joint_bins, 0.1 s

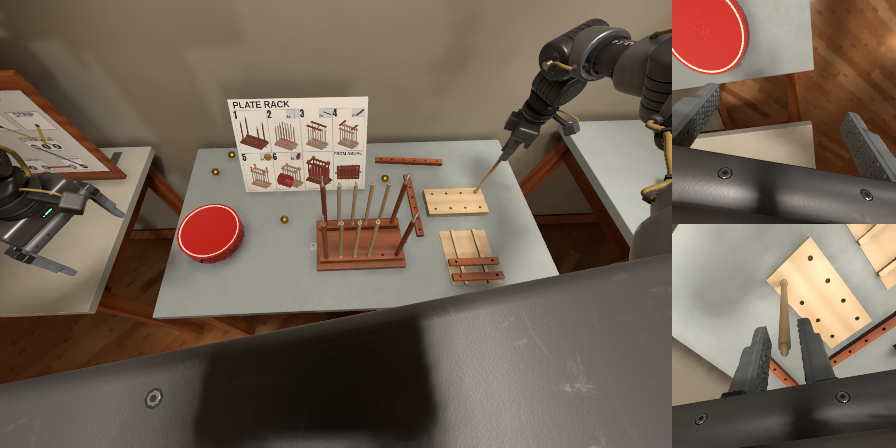R joints 91 47 -125 50 -63 21 46, 563 -587 997, -1 0 -100, -79 61 0, 26. L joints 119 59 -122 129 -75 7 -143, 402 380 1133, 0 0 -100, -87 50 0, 110. Torso joints 895. Base. Head -11 61. Camera 115 -12 1573, 47 -9 -88, -18 -98 0

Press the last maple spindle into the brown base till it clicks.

127 127 128 127 128 129 128 0 128 128 128 128 128 128 128 255 128 128 128 128 128 128
